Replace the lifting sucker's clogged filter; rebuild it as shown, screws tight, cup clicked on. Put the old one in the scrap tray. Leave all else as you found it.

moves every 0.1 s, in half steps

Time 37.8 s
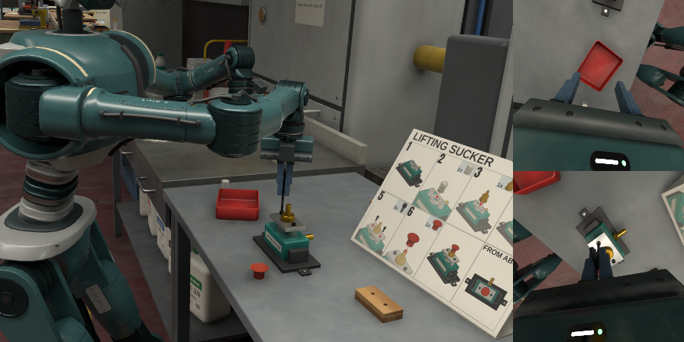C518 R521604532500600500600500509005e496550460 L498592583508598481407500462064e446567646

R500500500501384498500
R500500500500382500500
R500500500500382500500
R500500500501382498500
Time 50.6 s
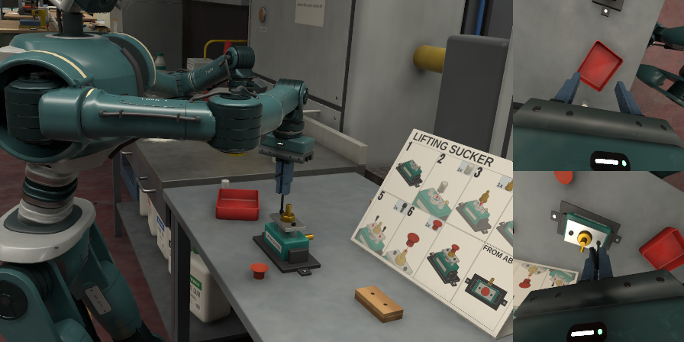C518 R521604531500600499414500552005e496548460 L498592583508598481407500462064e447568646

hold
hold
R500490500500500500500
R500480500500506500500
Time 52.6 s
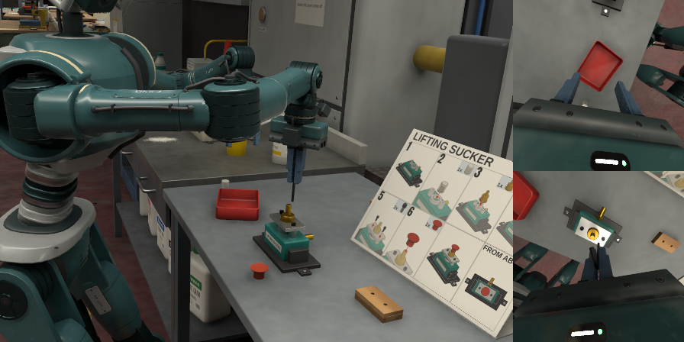C518 R526593520500600500585500447005e495541451 L498592583508598481407500462064e447568646

R505508489499614502500
R503512492497614501500
R500514496497616501500
R501512498500614500500
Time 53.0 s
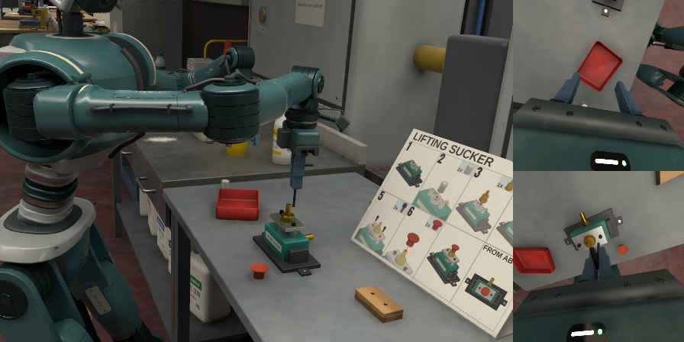C518 R526595518500600499515499401005e495541450 L498592583508598481408500462064e447568646

R500510500500614500500
R500508500499608502500
R500504500499568502500
R500500500500524500500
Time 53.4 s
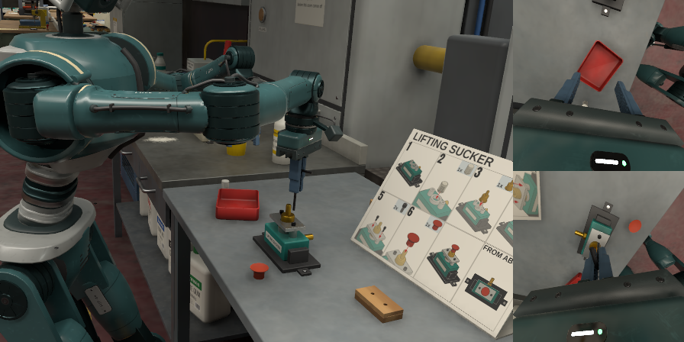C518 R526597518500600500446500416005e495542449 L498592583508598481408500462064e447568646

hold
hold
hold
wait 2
R501510498500504500500
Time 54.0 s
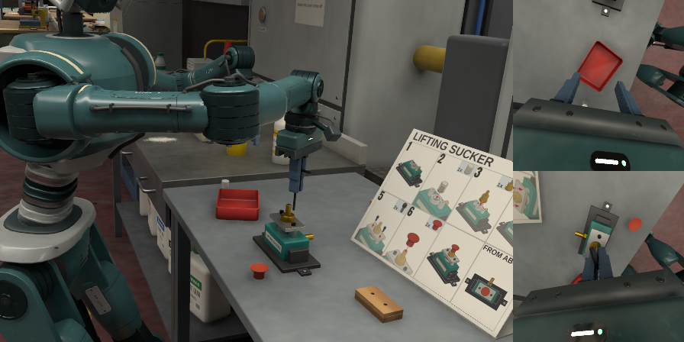C518 R526597518500600500445500417005e495541449 L498592583508598481407500462064e447568646

R501522494500508500500
R503526492500510500500
R503524495500510500500
R501520498500506500500
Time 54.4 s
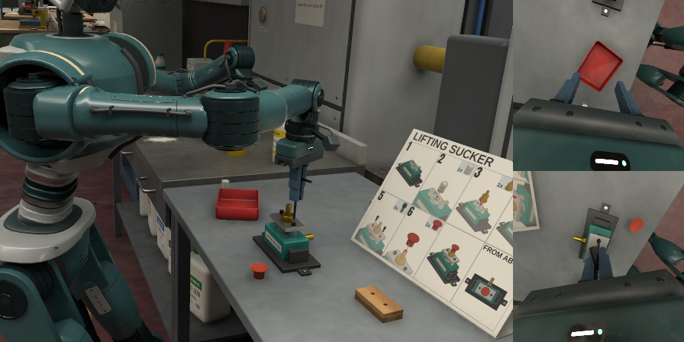C518 R527602517500600500439500421005e495544448 L498592583508598481407500462064e447568646

R501514498
R500512500
R500510500
R501506498500496500500
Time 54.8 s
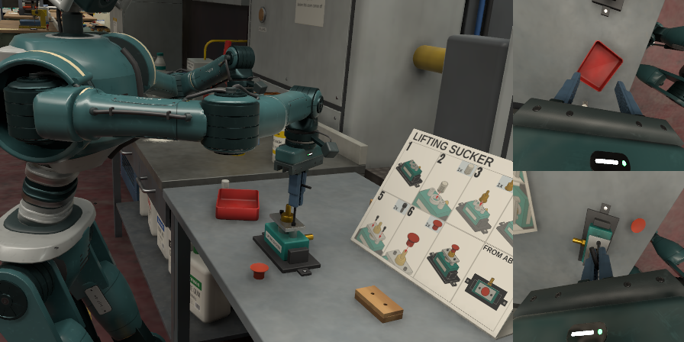C518 R527605517500600500439500421005e495545448 L498592583508598481407500462064e447568646

R501502498500492500500
R501502498498484499500
R502502501498470499500
R503502499500438500500
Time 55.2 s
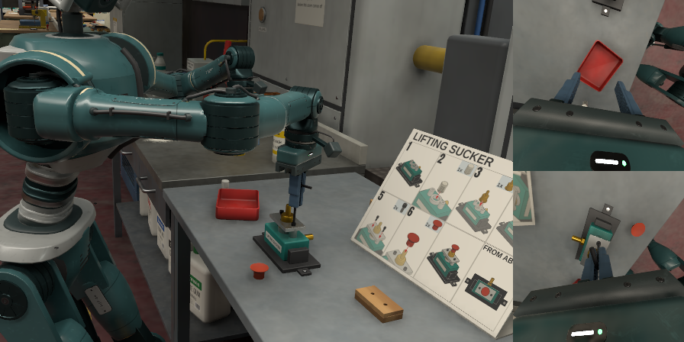C518 R527605517500600500450500413005e495545448 L497592583508598481407500462064e447568646

R503502499501406498500
R500502500501392498500
R500502500501388498500
R500502500501390498500
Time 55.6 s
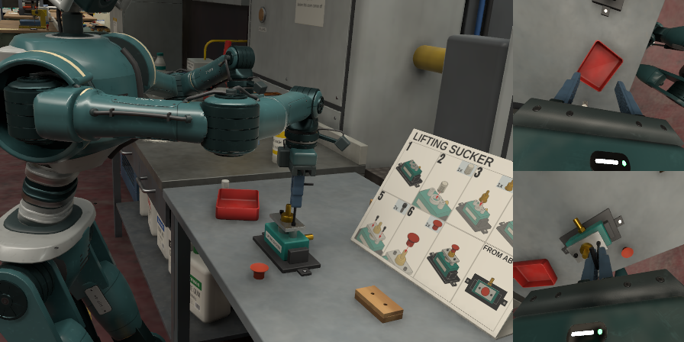C518 R527605517499600500524500403005e495546448 L498592583508598481407500462064e447568646

R500502500501390498500
R500502500499388497500
R500502500499388497500
R501502498501390498500
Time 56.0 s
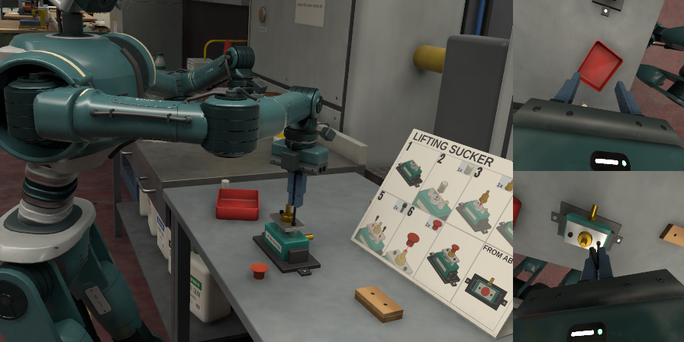C518 R527605517500600500588500453005e495546448 L498592583508598481407500462064e447568646

R501502498500390500500
R501502498500390500500
R501502498499388497500
R501502498499390497500
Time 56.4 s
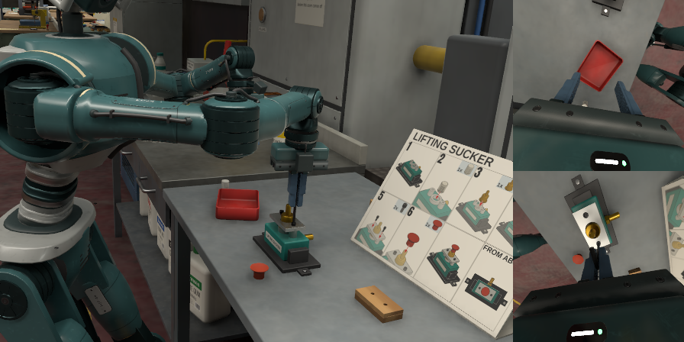C518 R526605517500600500594500535005e495547448 L498592583508598480407500462064e447568646

R501502498501390498500
R501502498500390500500
R501502498499388497500
R501502498499390497500e500494500
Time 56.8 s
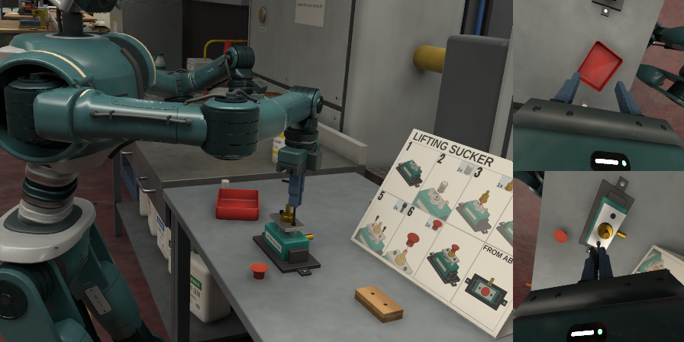C518 R526605517500600500537500593005e495547448 L498592583508598481407500462064e447568646

R502502497501390498500
R502502497501388498500
R501502498499388497500
R503502499499390497500
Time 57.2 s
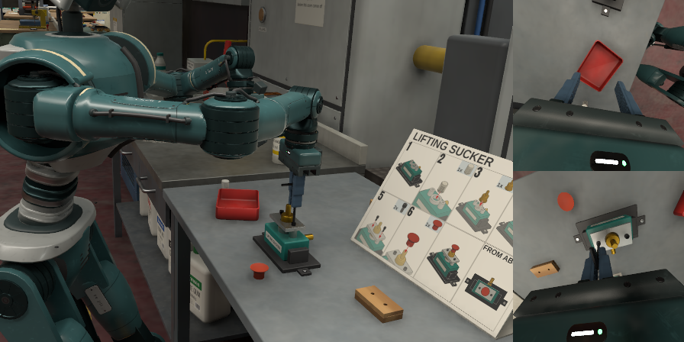C518 R526605517500600501455499589005e495547448 L497592583508598481407500462064e447568646

R503502499499398497500
R503502499498436499500
R501502498498478499500
hold
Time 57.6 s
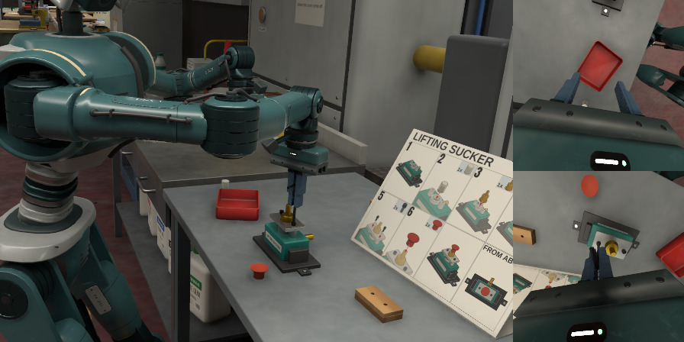C518 R526605517499600500418500557005e495547448 L498592583508598481407500462064e447568646

hold
R501494498500524500500
R501486498500552500500
R502486501500582500500
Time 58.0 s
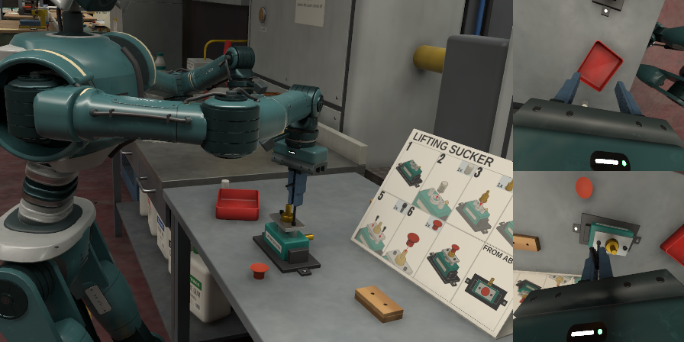C518 R526604517499600500426499567005e495546448 L498592583508598481407500462064e447568646

R499494502499604502500
R499498502499616502500
R501500503500618500500
R501500503500618500500
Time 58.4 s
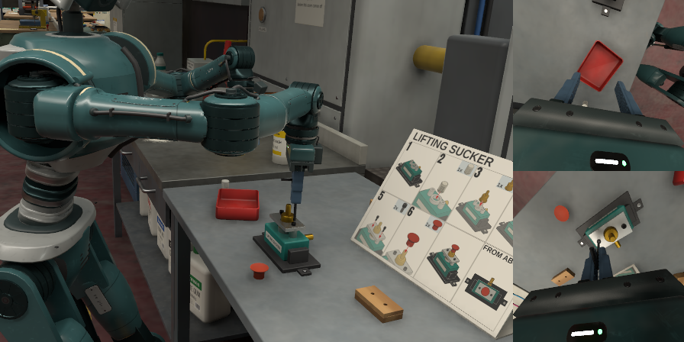C518 R527603517500600500506500600005e495546448 L498592583508598481407500462064e447568646

R499500502499618502500
R500500500499618502500
R500500500500618500500e500492500
R502500501500620500500
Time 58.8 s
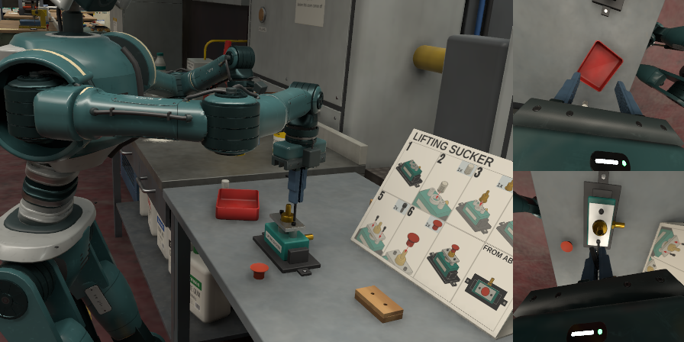C518 R527603517500600500581500558005e495545448 L498592583508598481407500462064e447568646

R502500501499620502500
R500500500499618502500
R500500500500618500500
R501500498500618500500
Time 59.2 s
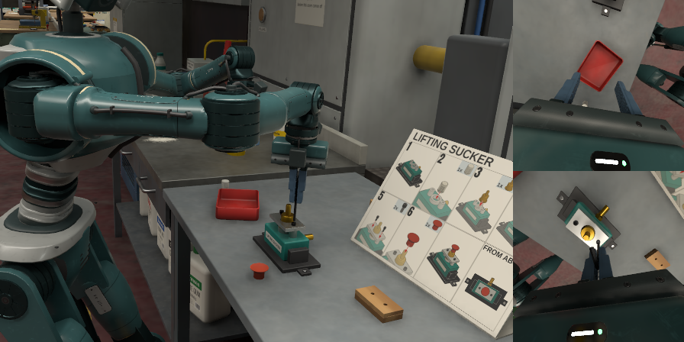C518 R527603517500600500596500472005e495544449 L498592583508598481407500462064e447568646

R501500498499618502500
R500500500499620502500
R500500500500618500500
R500500500500616500500
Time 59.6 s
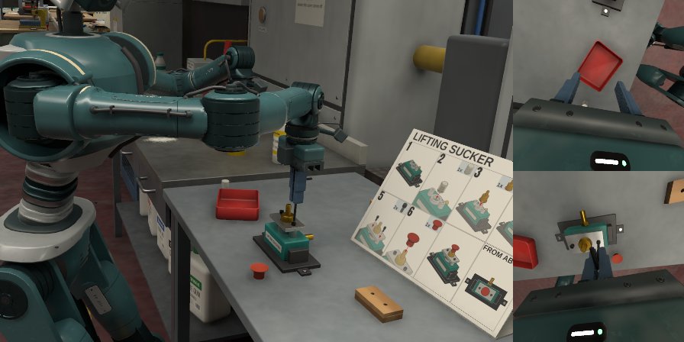C518 R527603517500600500537500407005e495544448 L498592583508598480407500462064e447568646

R501500498499618502500
R500500500499620502500
R500500500500618500500
R500500500500618500500
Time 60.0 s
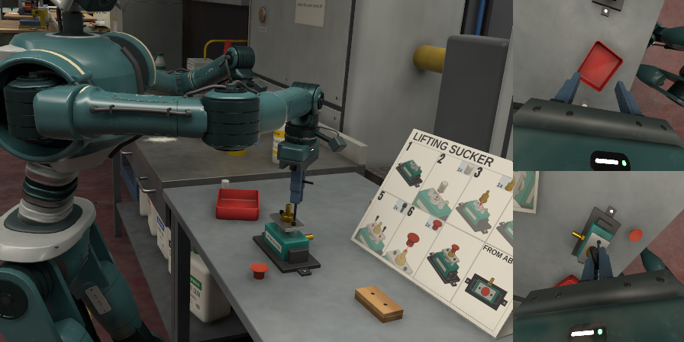C518 R527603517500600500451500413005e495544448 L498592583508598480407500462064e447568646

R499500497499612502500
R498502499499588502500e501492503
R500504500500560500500
R500508500500532500500
